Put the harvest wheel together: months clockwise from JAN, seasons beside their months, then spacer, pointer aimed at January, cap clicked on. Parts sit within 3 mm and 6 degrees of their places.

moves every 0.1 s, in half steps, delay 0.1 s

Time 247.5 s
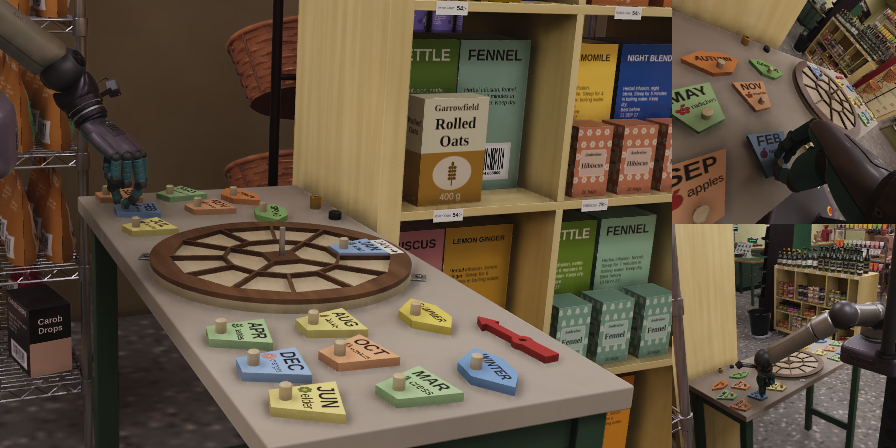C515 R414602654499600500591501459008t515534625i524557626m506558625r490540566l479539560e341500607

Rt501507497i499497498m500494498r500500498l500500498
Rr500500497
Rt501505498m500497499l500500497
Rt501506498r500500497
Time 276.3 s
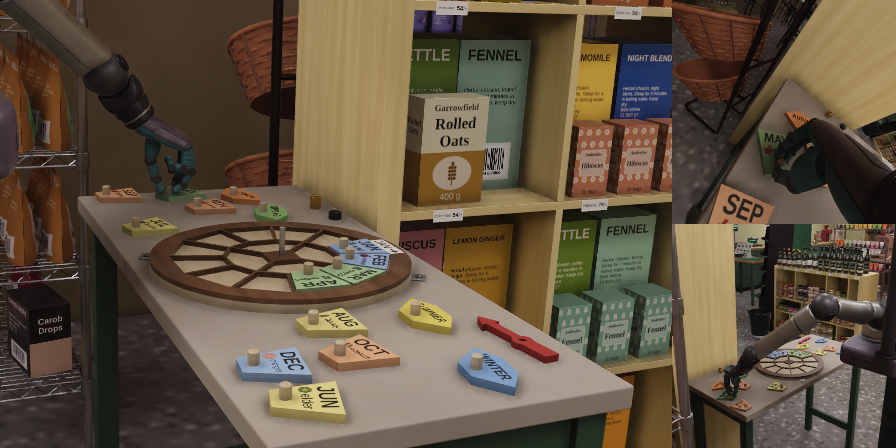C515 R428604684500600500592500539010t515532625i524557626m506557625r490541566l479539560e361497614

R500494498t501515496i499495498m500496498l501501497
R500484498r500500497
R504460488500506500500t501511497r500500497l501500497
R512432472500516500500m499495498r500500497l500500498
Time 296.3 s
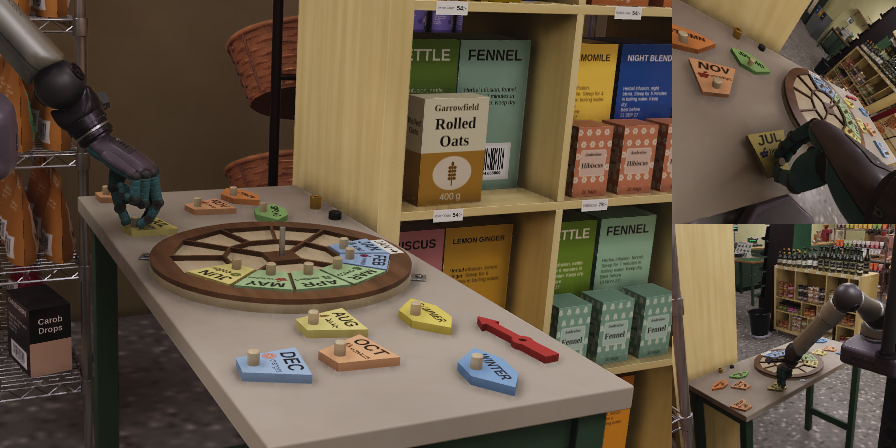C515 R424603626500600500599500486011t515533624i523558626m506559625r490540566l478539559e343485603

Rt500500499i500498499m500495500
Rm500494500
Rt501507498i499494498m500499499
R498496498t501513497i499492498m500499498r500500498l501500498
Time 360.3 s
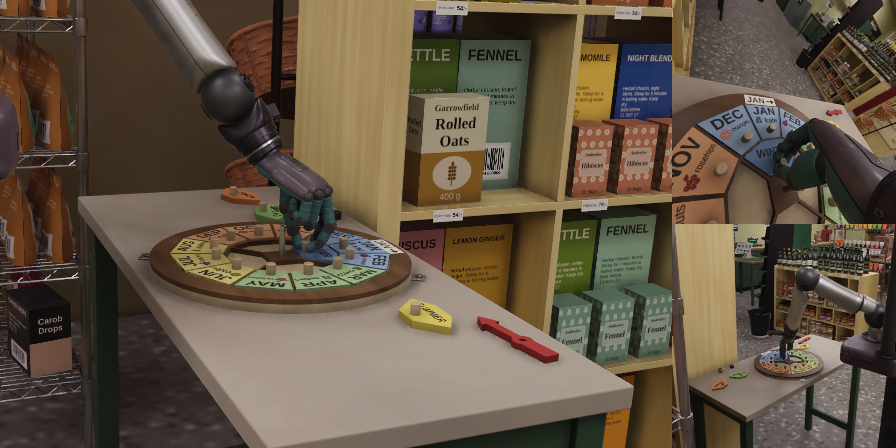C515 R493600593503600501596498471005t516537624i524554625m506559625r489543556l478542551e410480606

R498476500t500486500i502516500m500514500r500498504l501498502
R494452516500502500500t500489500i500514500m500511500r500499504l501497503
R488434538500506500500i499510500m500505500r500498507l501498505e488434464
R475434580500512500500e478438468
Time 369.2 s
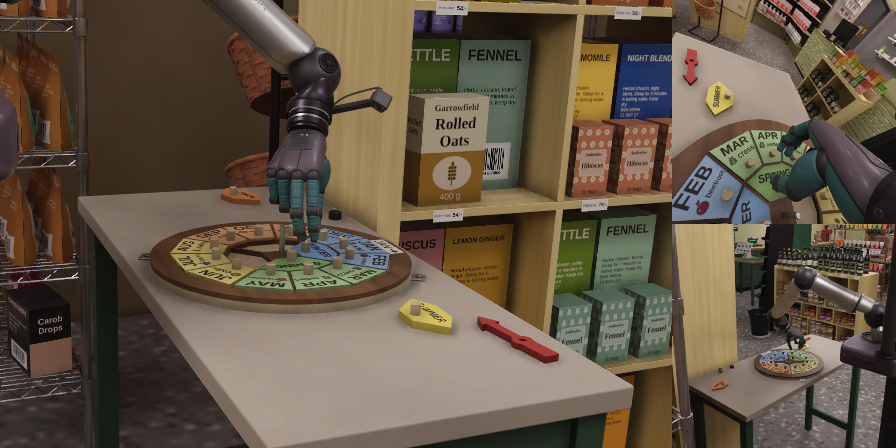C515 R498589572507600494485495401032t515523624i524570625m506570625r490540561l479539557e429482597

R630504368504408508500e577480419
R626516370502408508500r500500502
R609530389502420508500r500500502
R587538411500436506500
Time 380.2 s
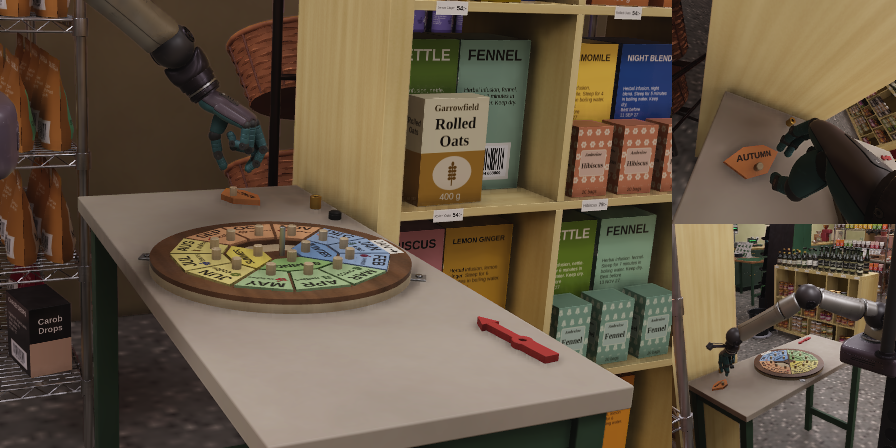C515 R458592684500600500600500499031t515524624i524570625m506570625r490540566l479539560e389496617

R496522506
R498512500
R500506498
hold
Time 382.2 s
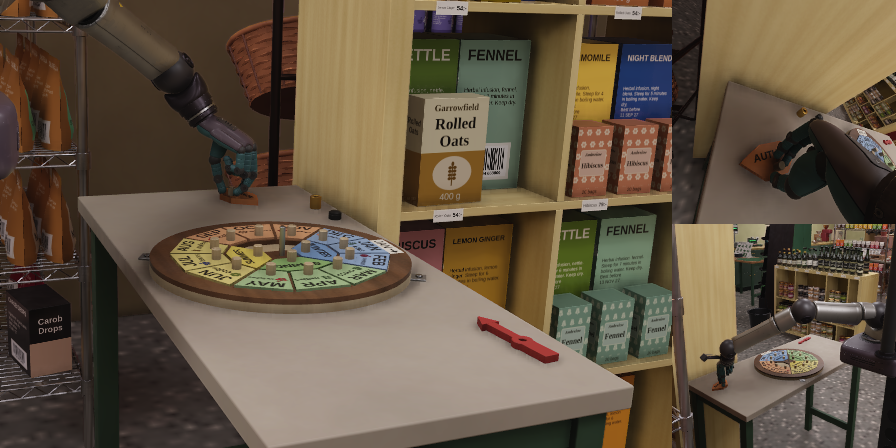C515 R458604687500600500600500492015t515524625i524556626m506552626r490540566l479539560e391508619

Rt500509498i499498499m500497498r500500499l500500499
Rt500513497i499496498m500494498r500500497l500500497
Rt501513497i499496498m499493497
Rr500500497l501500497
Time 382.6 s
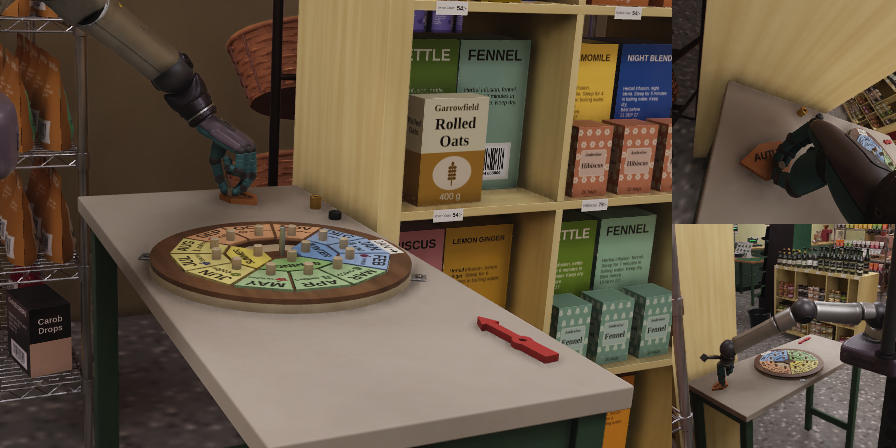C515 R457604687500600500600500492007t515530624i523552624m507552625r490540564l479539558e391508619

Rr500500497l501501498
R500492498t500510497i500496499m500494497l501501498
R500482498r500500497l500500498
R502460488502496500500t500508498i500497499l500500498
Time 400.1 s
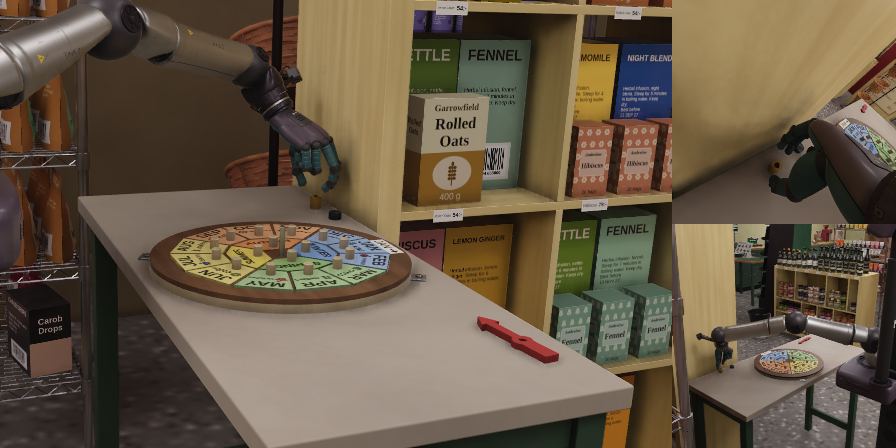C515 R495597681511599511585496447040t515519624i523574626m506574625r490540566l479540559e417528614

hold
hold
hold
R498496496
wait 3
R502514492t500502500i500496500m500497500
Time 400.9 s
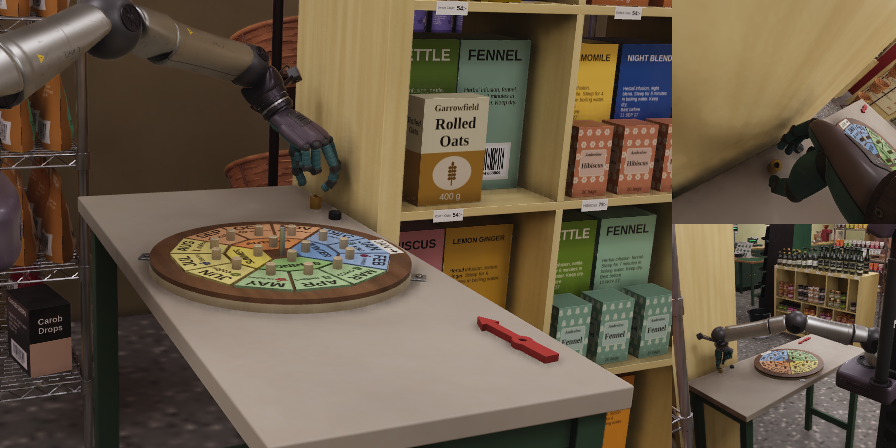C515 R494597681511599511585496448040t515519624i523574626m506574625r490540566l479540559e417527614

R504528488t500505500i500494500m500495500
R504536488i500494500m500495500
R502532492t500504500i500494500m500495500
R498524496t500504500i500494500m500495500
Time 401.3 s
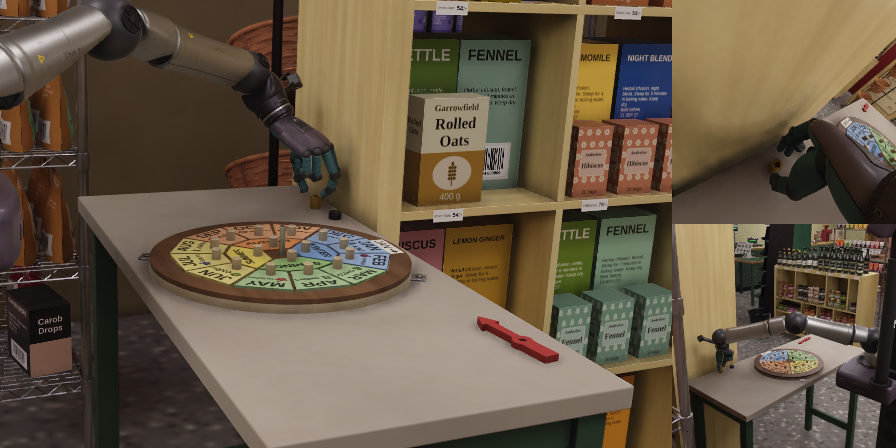C515 R495602679511599511585496448030t515524624i523568626m506569625r490540566l479540559e417529614

R498516496t500504500i500494500m500495500
Rt500504500i500493500m500495500
Rt500504500i500493500m500495500
Rt500505500i500493500m500495500
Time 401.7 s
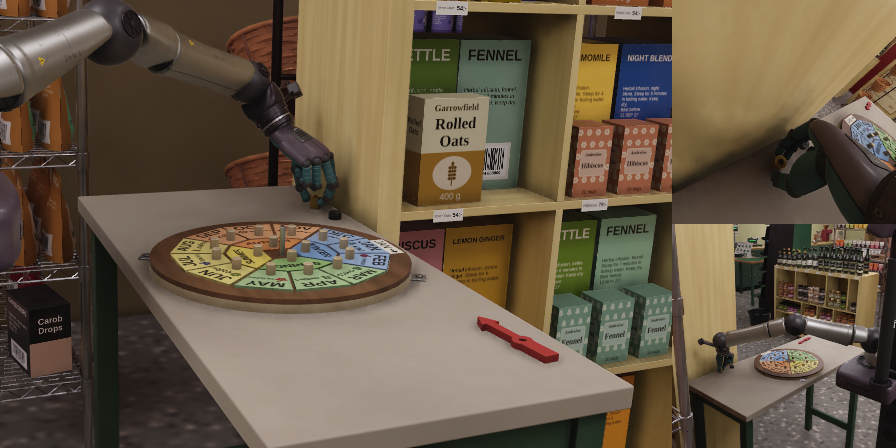C515 R495604679511599511585496448020t515527624i524561626m506564625r490540566l479540559e417530614

Rt499500500i500498499m500494500
Rm500494500
Rm500494500
Rt501506499i500496499m500499499
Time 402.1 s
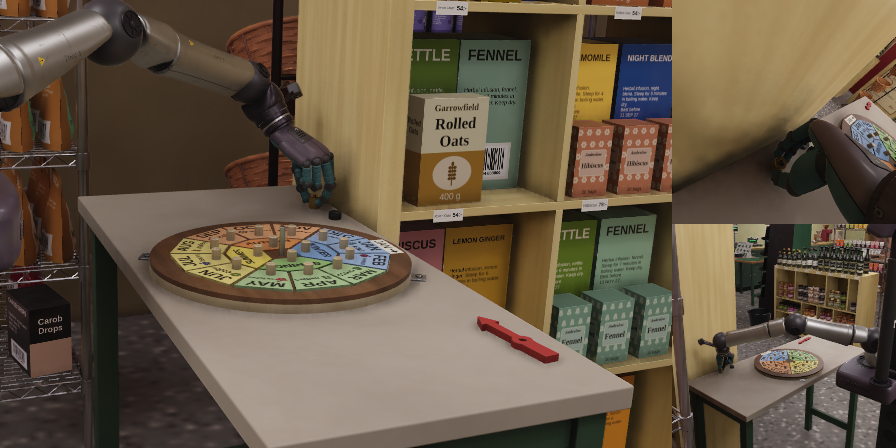C515 R495604679511599511585496448016t514527625i524558626m506557626r490540566l479540559e417530614

Rt501511498i499494499m500499498r500500498l500500499
R498488498i499495499r500500497l500500497
R498474494t501511497i499494498m499497498l501500497
R498442480r500500497
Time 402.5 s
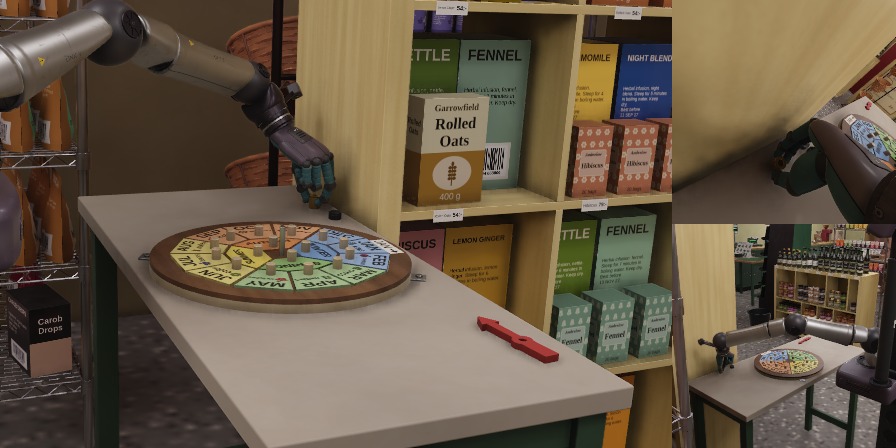C515 R495604679511599511585496448014t514529625i524558626m507557625r490540564l478540558e417530614

R496416460502498500500r500500497l501501498
R491402426502496500500l500500498
R487408392500494500500i498493498r500500497l500500498e461344442
R482432364500492500500t502511498m500496499l500500498
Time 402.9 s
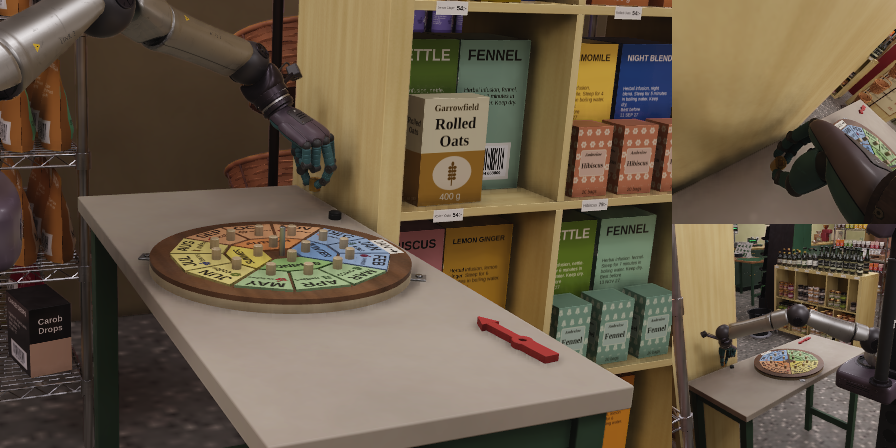C515 R494591672511599512586497449013t514530624i525557626m506557625r490540561l479540555e412509609

R480460346500492500500t502512497i498492497r500501497l500501498
R478482336498492500500m500496498l500501498
R478494332498492500500l500501498
R476498332498490502500m500496498r499501498
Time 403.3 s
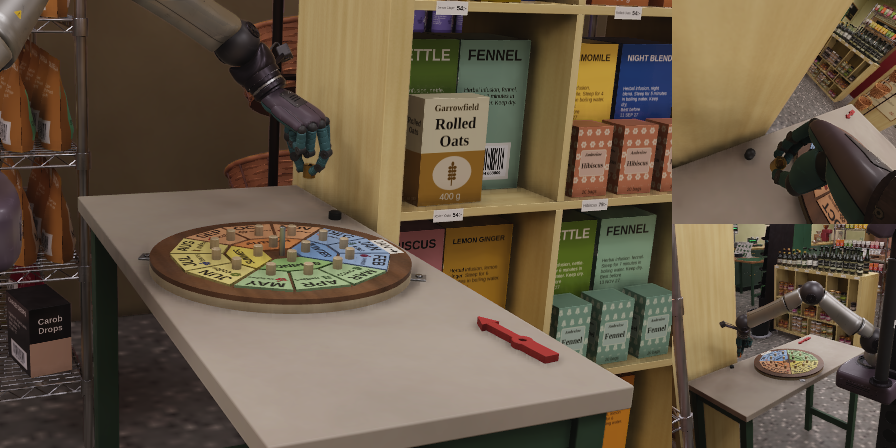C515 R492585648511599513588496453012t514530625i524557626m506556625r491541558l479541552e405489597

R478500332500490502500t502513497l500501499
R478500332500490502500
R478502332500492500500r500502499
R478502334498492500500
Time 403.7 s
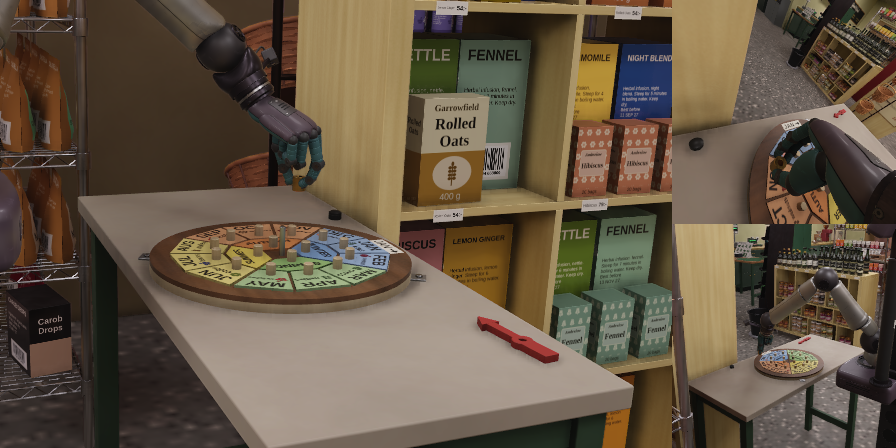C515 R488585621510599513591497458012t514530625i524557626m506557625r490542556l478542551e399477585

R478502338498492500500e479458436
R480504358500492500500e485466446
R483506384500494502500e490478462
R489506422e492488482
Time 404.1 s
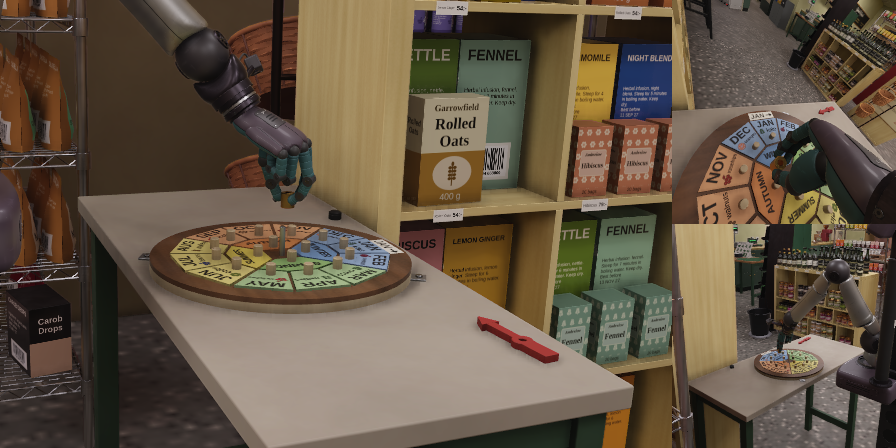C515 R485585596509599514593496463012t514530625i524557626m506557625r490543556l478542551e396471576

R493506458e496498496
R498504482e498500502
R498502492e500502504
Ri498491497m500497499e500500502
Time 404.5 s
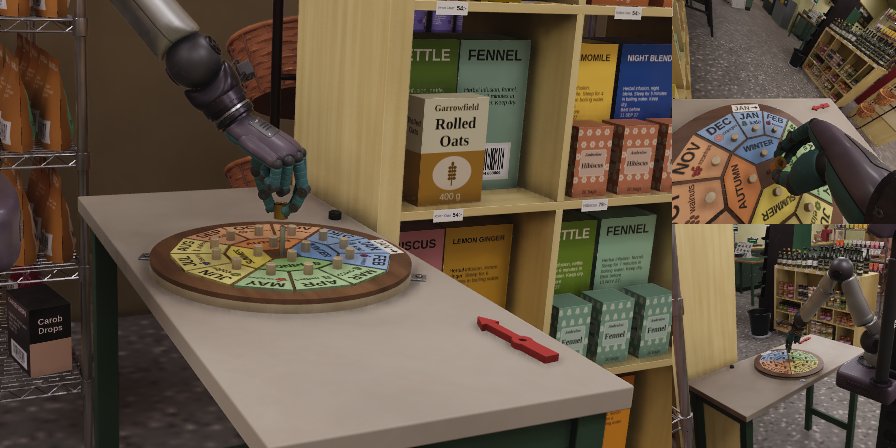C515 R484586589508599514593497464012t514530625i524557626m506557625r490543556l478542551e396471575

hold
R500500498
hold
hold
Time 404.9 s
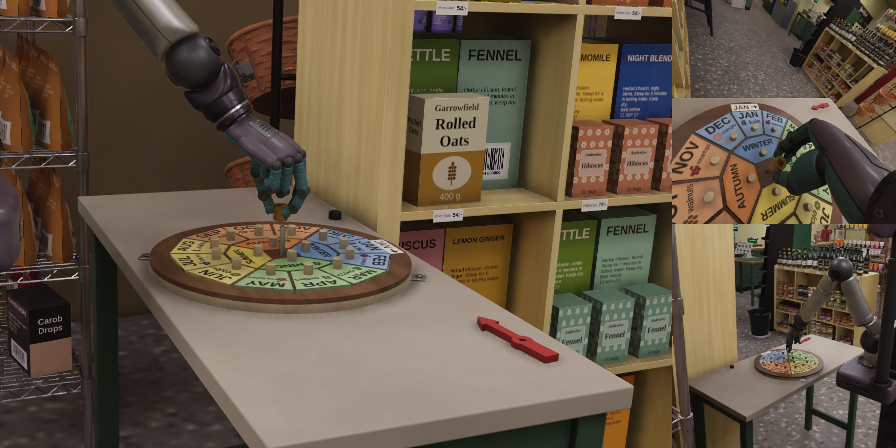C515 R484586589508599513593497463013t514530625i524557626m506557625r490543556l478542551e396471576

hold
R500498494502500500500
R502500492504500500500
R504502490
R504504492504500502500
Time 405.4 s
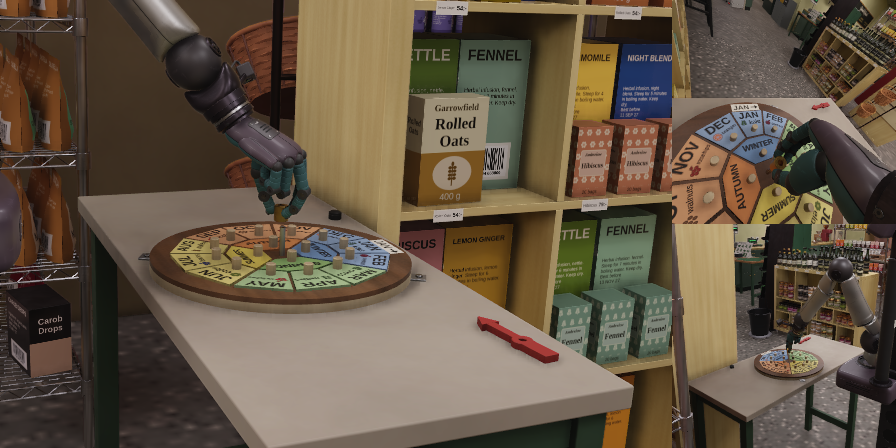C515 R484587589508599514593497463013t514530625i524557626m506557625r490543556l478542551e396471576

R504506494
R502508496
R500510498502500500500
R498514498
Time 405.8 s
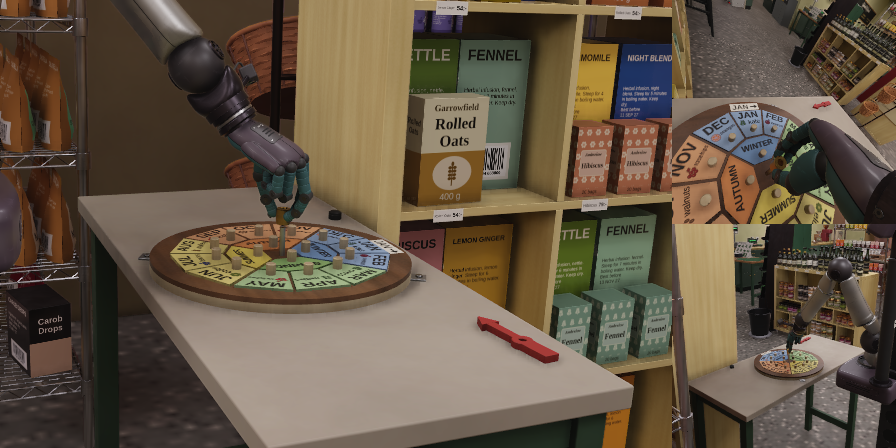C515 R485588588508598516593499463013t514530625i524557626m506557625r490543556l478542551e398471576

R498526496
R498536498
R500546498t503512496i498490496m500497499
R500548498
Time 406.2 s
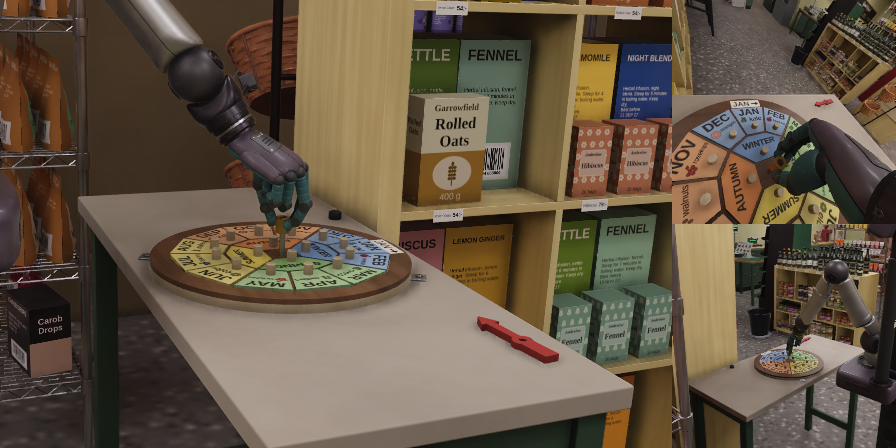C515 R485592588508598516593499463012t514530625i524557626m506557625r490543556l478542551e398474581

R500538498
R498526498
hold
R498506498
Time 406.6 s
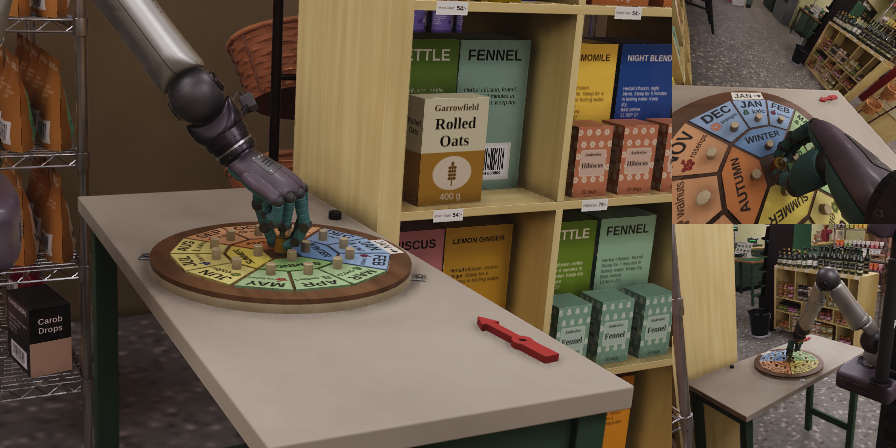C515 R485599588508598516593499463013t514529624i525557625m506557625r490543556l478542551e399480589

hold
hold
hold
hold
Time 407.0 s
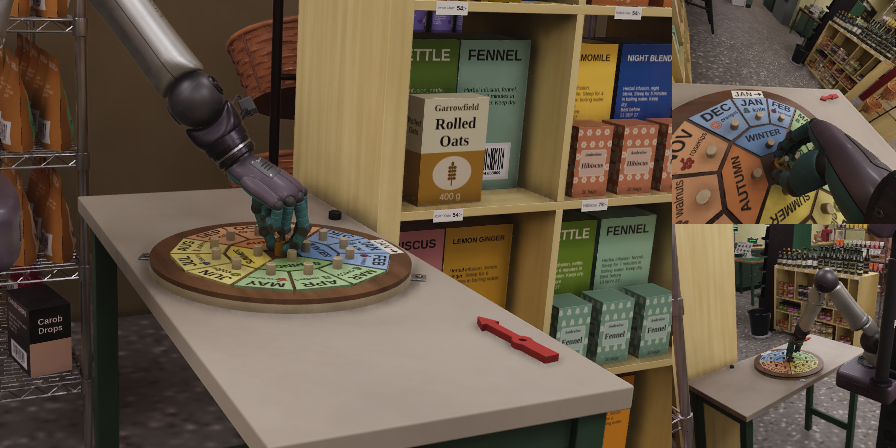C515 R485599588508598516593499463012t514529624i525557625m506557625r490543556l478542551e399481591

Rt504513497
hold
hold
R500500500
hold
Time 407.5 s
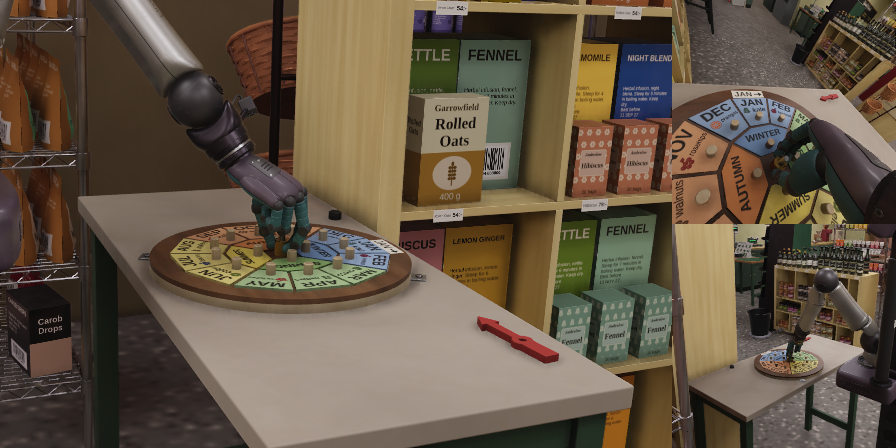C515 R485599588508598516593499463013t515530624i525557625m506557625r490543556l478542551e399481591

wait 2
Rt502506499i498495499m500499500
R500502498t500501500i500500501m500500501
R498500498t500498500i500502500m500502500
R498498498t500496500i501504500m500504500
R498488498t501490499i501515499m500514499r500499502l500499501
R502476496t501481499i499523499m500525499r500497503l501498505
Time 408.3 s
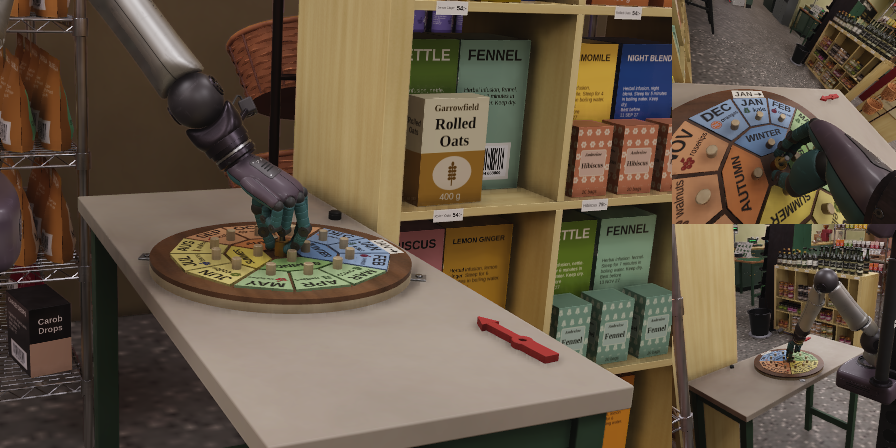C515 R485600588508598516593499463017t514527625i525559626m506559626r490543556l478542551e399481591

R512454486500496500500t500488500i499519499m500519500r500499505l500499503
R528438472498490500500i499510500r500499503l501499506
R553440451496482500500r500501505l500499504
R573454431496476502500r500499505
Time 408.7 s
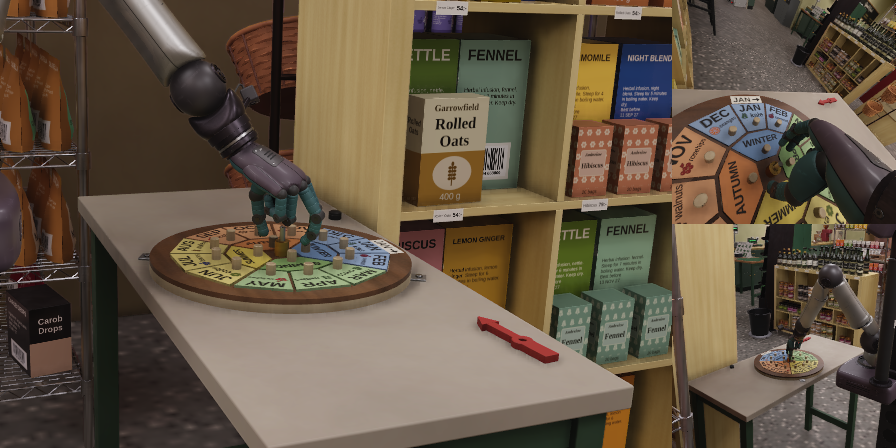C515 R487594587507598516594499465054t515512624i524581625m507581625r490541560l478540555e400476583

R585472421496472502500l500500502
R587484421496472502500r500500502l501500501
R583490423494472500500r500500501e583498389
R581494423494474500500r500500501e579504385
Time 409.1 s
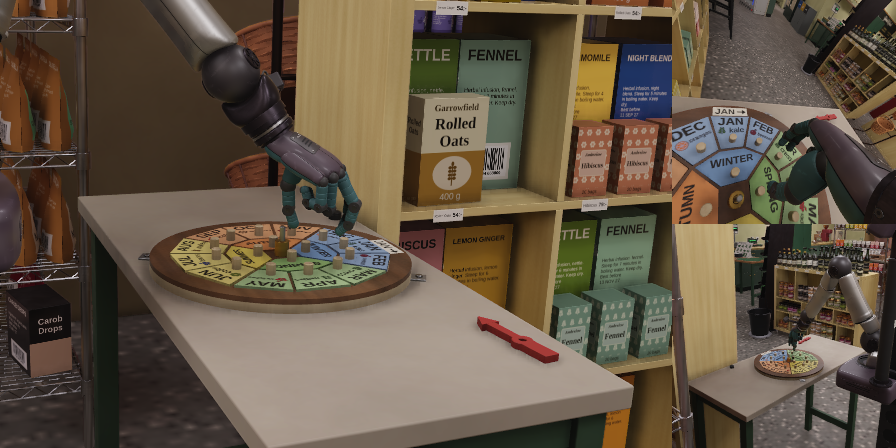C515 R499589576503599514598500479054t514512625i524581626m507581625r490540565l478540559e413470564

R579496423496474500500e575512379
R581496423496474500500
R585496421496472500500
R593496413494470498500e564544345
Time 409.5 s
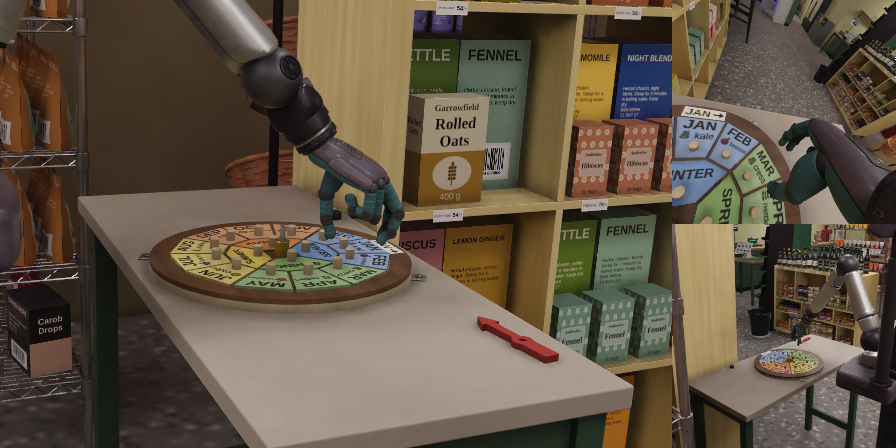C515 R514588562500599511600500496054t514512625i524581626m507581625r490540566l479539559e428473539

R601496407494466498500e562562335
R611496399494462498500
R617496393494460498500
R621496387494460496500
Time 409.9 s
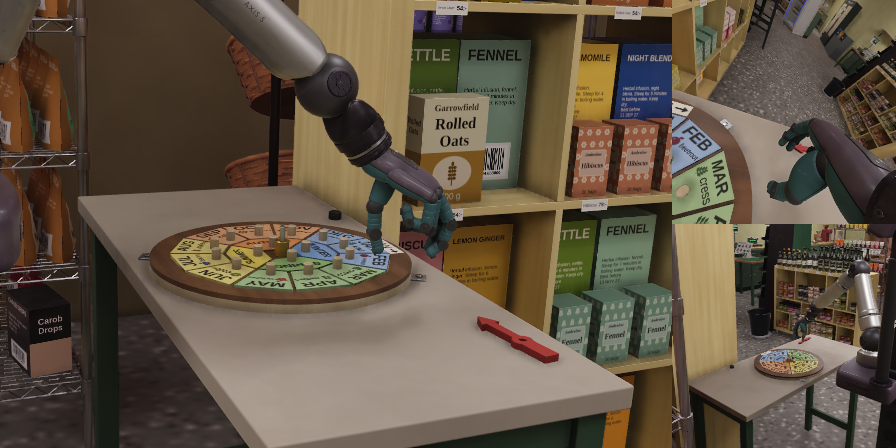C515 R531588548499600507599500516054t514512625i524581626m507581625r490540566l479539559e439485512

R623498384494460496500
R621506387494460496500
R615518391494462496500
R597530405494466496500
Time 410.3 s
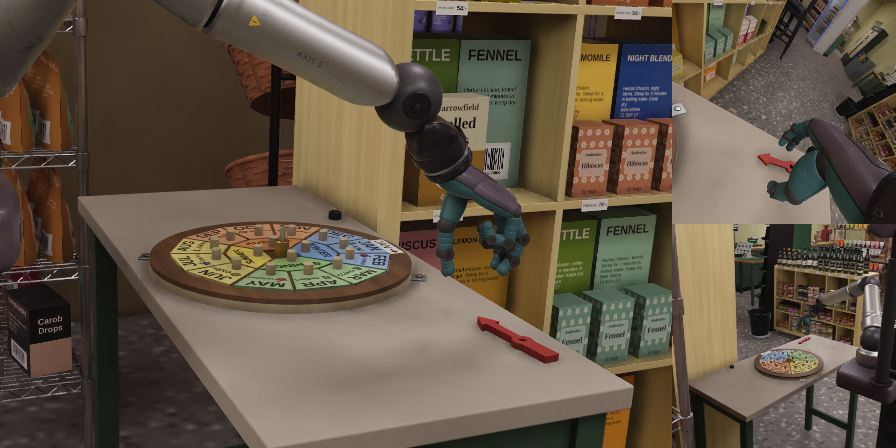C515 R549588532498600503594500535054t514512625i524581626m507581625r490540566l479539559e446502496

R573538425494474496500
R545538453496484496500
R522534478
R508524492
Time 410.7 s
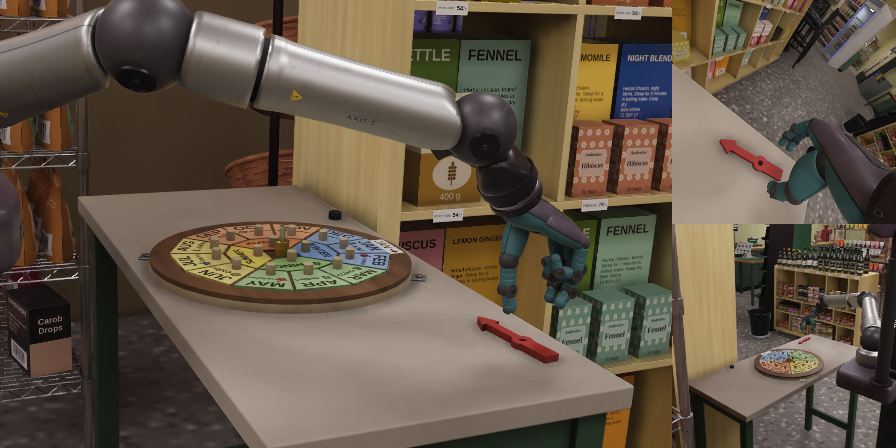C515 R562594518499600501587500550054t514512625i524581626m507581625r490540566l479539559e454523493

R500514498
hold
R498502500
hold
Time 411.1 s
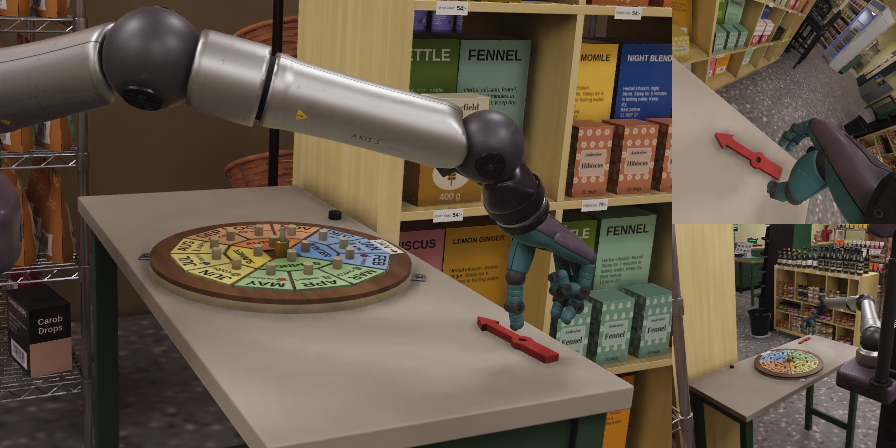C515 R564597517500600500586500551054t514512625i524581626m507581625r490540566l479539559e455526493

hold
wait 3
R496496502
R496496504
hold
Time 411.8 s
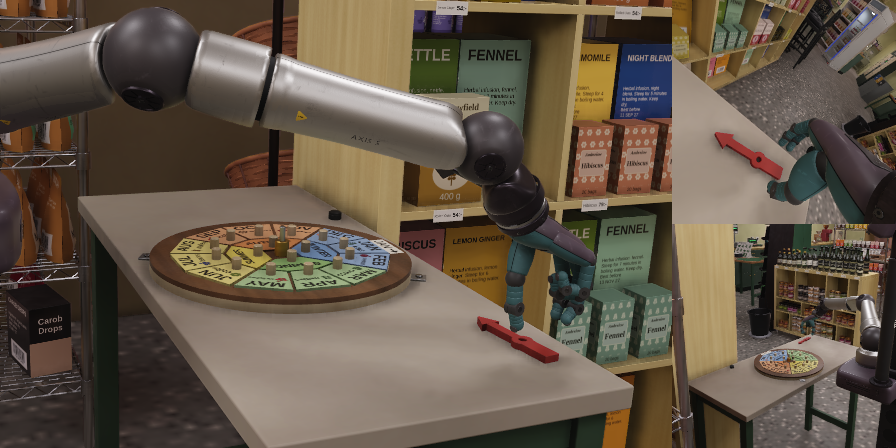C515 R564597517500600500586500551054t514512625i524581626m507581625r490540566l479539559e455526493

hold
hold
R498510500t501505500i500495500m500495500
R498524500
R498536500i500494500m500495500
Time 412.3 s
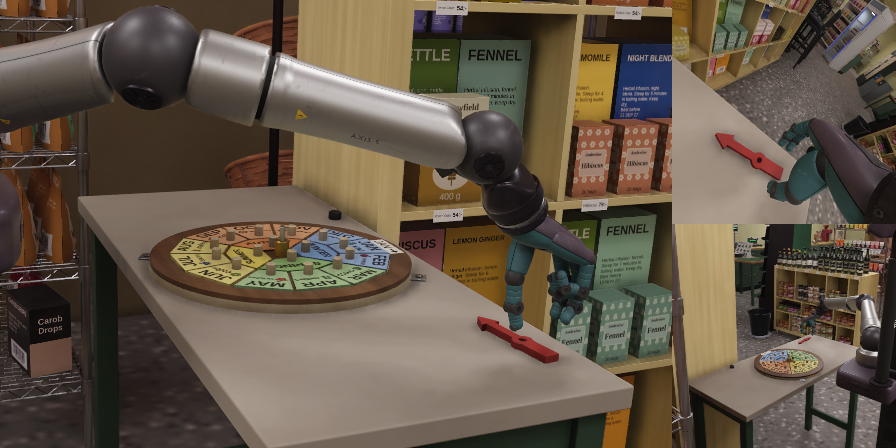C515 R564598518500600500586500551052t515513625i524580626m507580625r490540566l479539559e455526493

R498538502t500504500i500494500m500495500
R498534502t500504500i500494500m500495500
R498526502t500504500i500494500m500495500
R498518500t500504500i500494500m500495500
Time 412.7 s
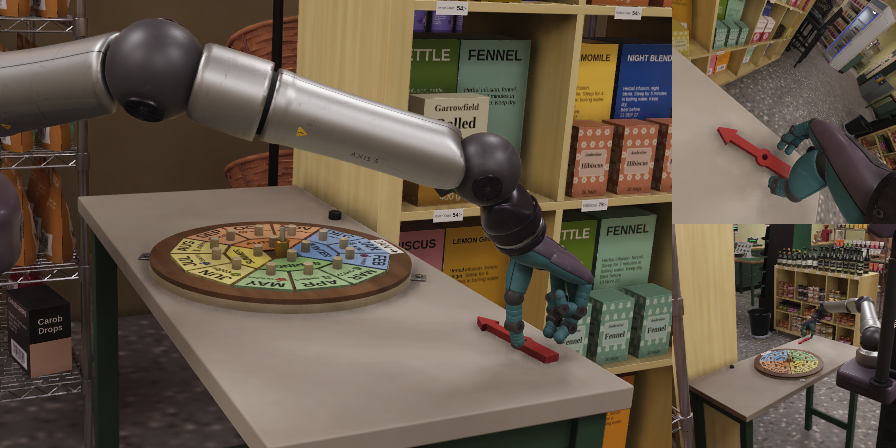C515 R564604517500600500586500551038t515519625i524571626m506572625r490540566l479539559e456530493

R498512500t500505500i500494500m500495500
Rt500505500i500494500m500495500
Rt500505500i499493500m500495500
R498502502t499506500i499493500m500495500
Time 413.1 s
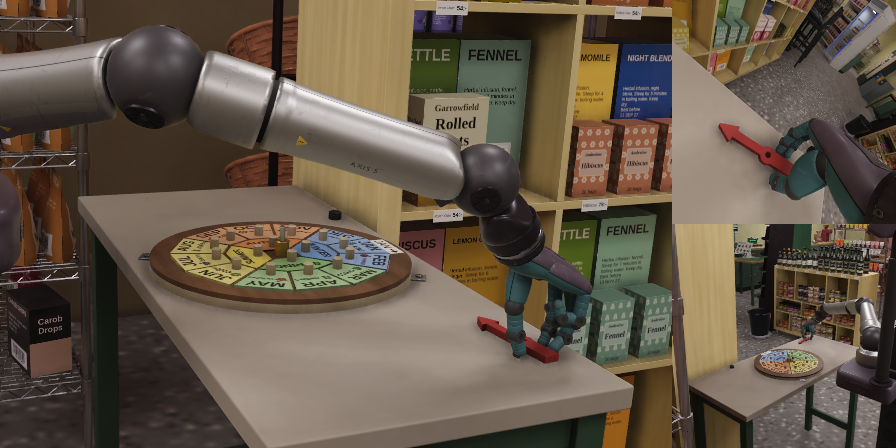C515 R564606517500600500586500550029t516522625i524565626m506567625r490540566l479539559e457531493

Rt499507500i500493500m500495500
Rt499507500i500493500m500495500
Rt500503499i500498499m500495500
Rm500494500
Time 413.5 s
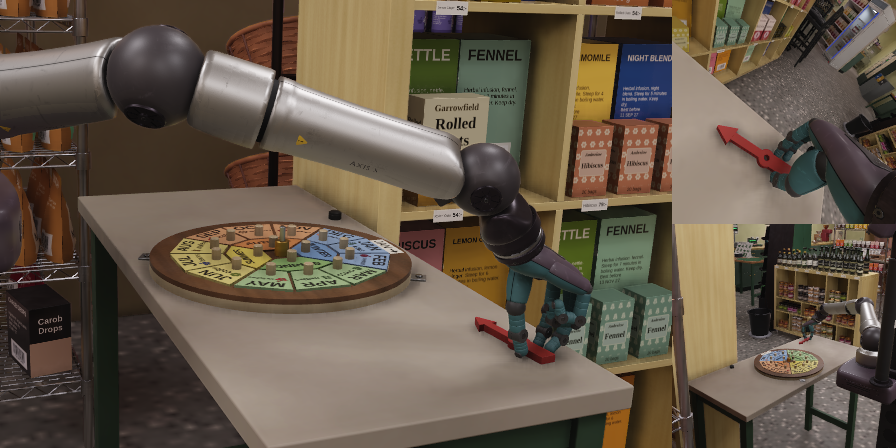C515 R564606517500600500586500550019t515525626i524558627m506560626r490540566l479539559e457530493

Rm500494500
R498498502t500509499i499495499m500499499
R496488502t501514498i499493499m500499498r500500498l500500499
R488462508500504500500t501518496i499492498m499497497r500500497l500500497
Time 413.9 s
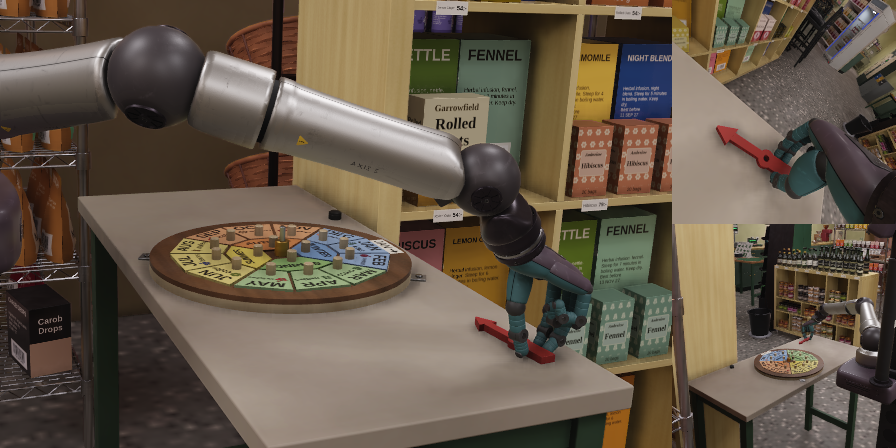C515 R564606517500600500586500551018t515525625i524557626m507558626r490540566l479539559e457530493

R476428518500512500500m499494497e476432492
R452404539500526500500t502514496i498491497r500500497
R423400563500542500500r500500497l501501498
R397418585500556500500l501501498
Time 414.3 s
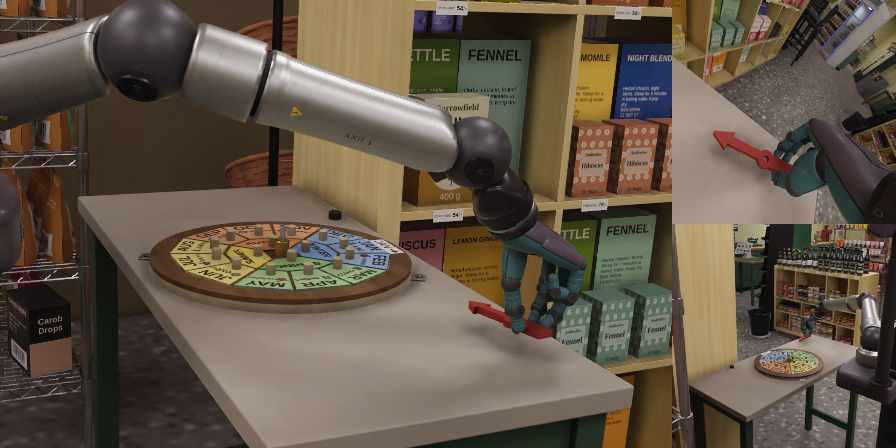C515 R561597520500600500589500545016t514527625i524558626m506559625r490540563l479539556e453521492

R377448598500566500500r500500497l501501498
R369474598500572500500l500500498
R373488592502570500500r500501497l500500498e435364713
R383490583502568500500e432404699
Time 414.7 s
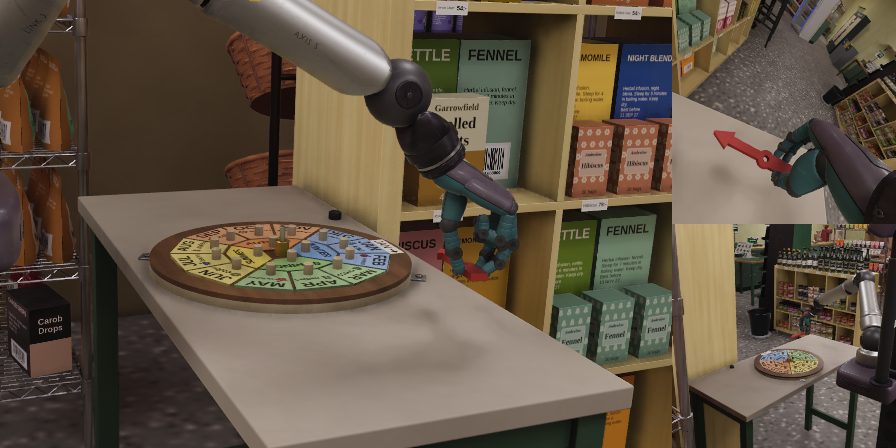C515 R543588535500600499599500514016t514527625i524557626m506559625r490540560l479541554e443489511

R389492581502564500500l500501498e432436679
R391494583500564500500r499501498e430456663
R389496587500566500500
R381498595498570500500
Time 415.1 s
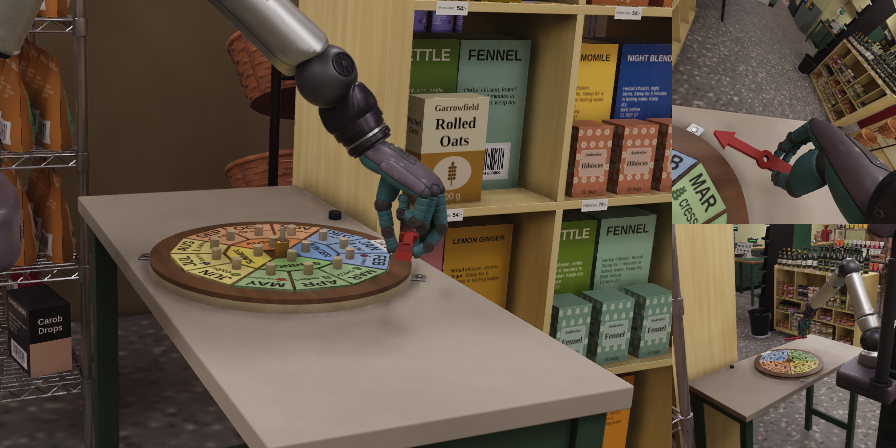C515 R525587549500600501597500477016t514527625i524557626m506559625r490541557l479541552e432476542

R373498602498574500500r500502499
R367500606498576500500
R365500608498576500500
R365504606498576502500e461506562
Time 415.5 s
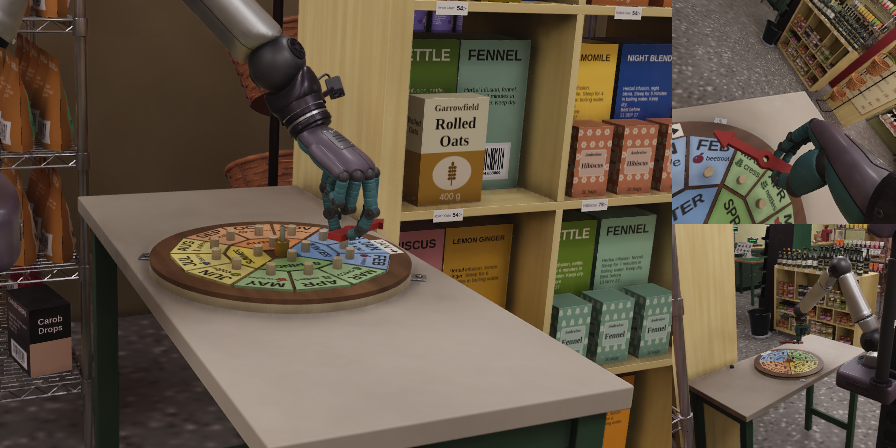C515 R502586567501600501577500436016t514527625i524557626m506559625r490543556l478541551e417472564

R373506600498570502500e473510554
R393508583498558502500
R421508563498544504500
R452508539500526504500
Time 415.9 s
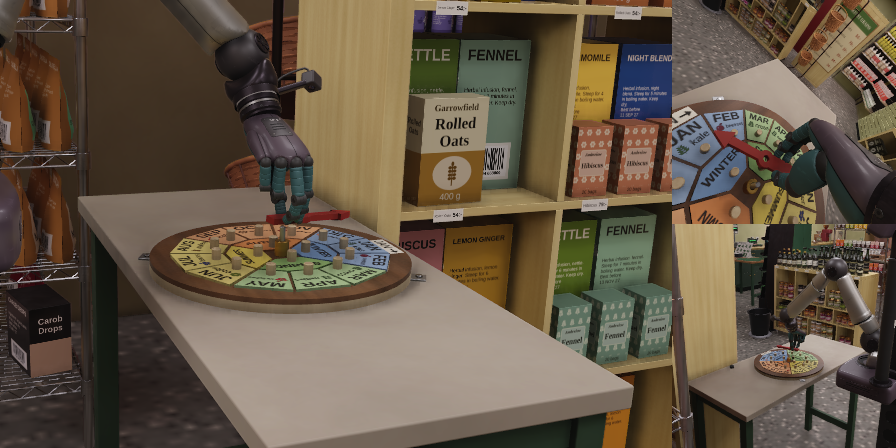C515 R485587581502600500551499414016t514527625i524557626m506559625r490543556l478541551e414473570

R476508518
R490506506500504502500
hold
hold
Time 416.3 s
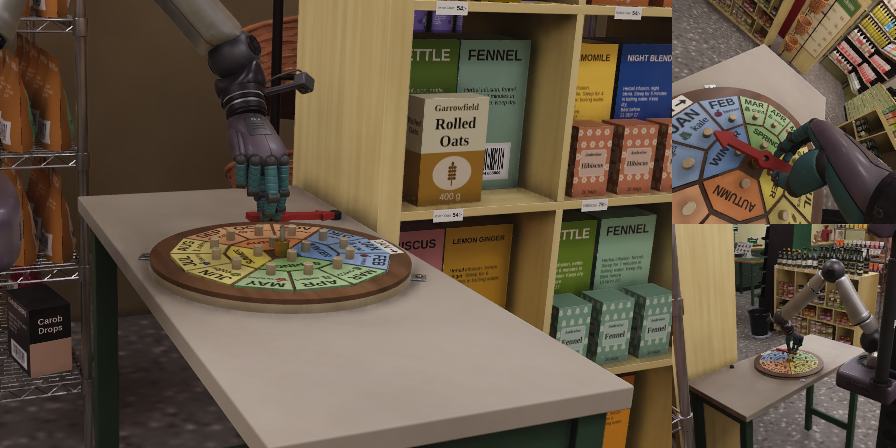C515 R479588586500600500541500409016t514527625i524557626m506559625r490543556l478541551e413475574

R498500498
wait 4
R500500496
R500500494
hold
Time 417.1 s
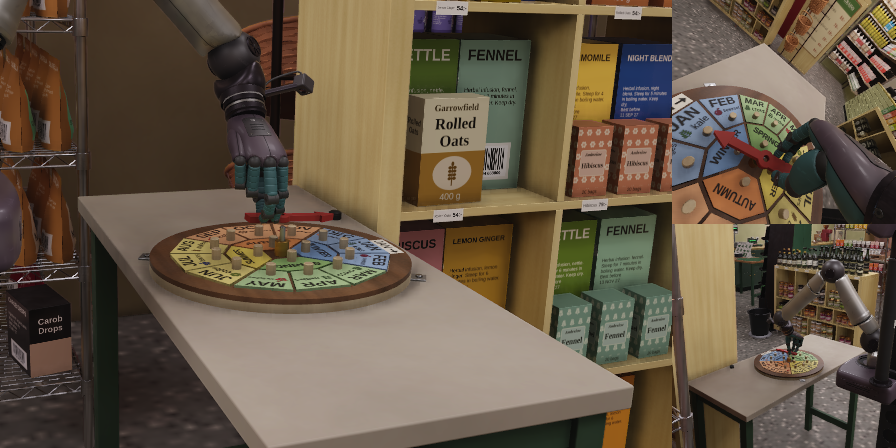C515 R479588586500600500541500409016t514527625i524557626m506559625r490543556l478541551e413475574

hold
hold
R500500496502504496500
R500500494502508492500
R500502492502508490500
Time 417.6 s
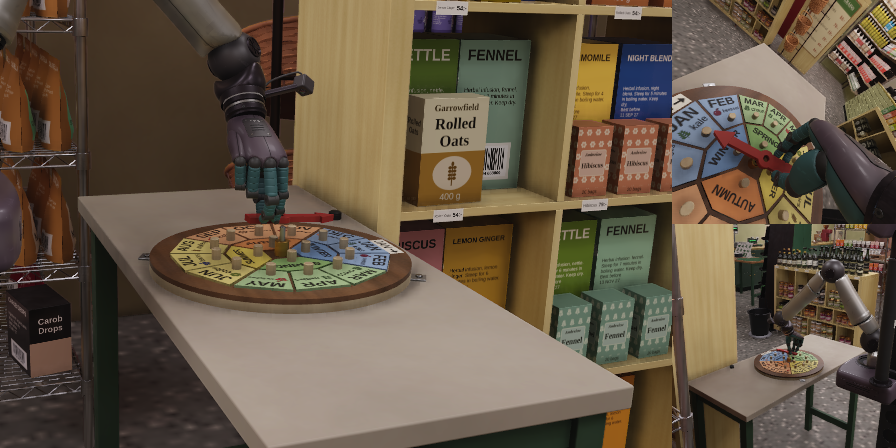C515 R479588586501600500541500409016t514527625i524557626m506559625r490543556l478541551e413475574

R500504494502508490500t503515497i498491497
R498506496
R498508498500502496500
R498508498
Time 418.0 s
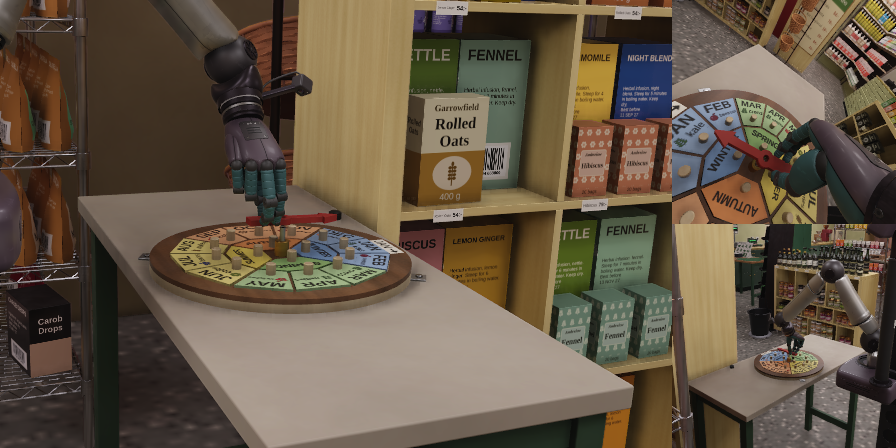C515 R479589585506600501536499407016t515527625i524557626m506558625r490543556l478541551e413475575

R500508498
R500506496
R500504494
hold
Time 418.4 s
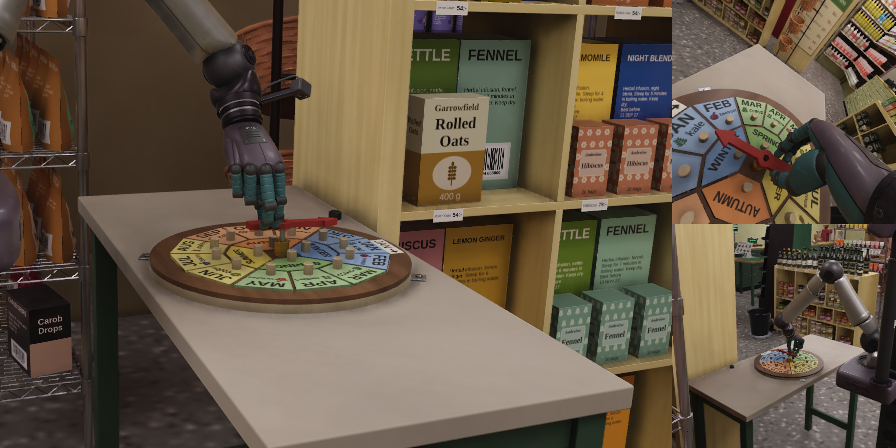C515 R479591585506600500537498407016t515527625i524557626m506558625r490543556l478541551e413476575

R500502494
R500504496
R500506498
R500512500
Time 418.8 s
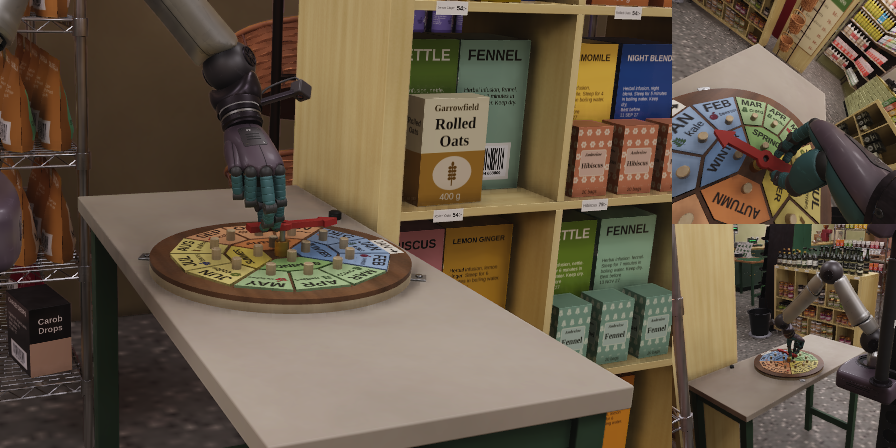C515 R480591585506600501537498407016t515527625i523557626m506558625r490543556l478541551e413476576

R500518500
R500518498
R500516498
hold
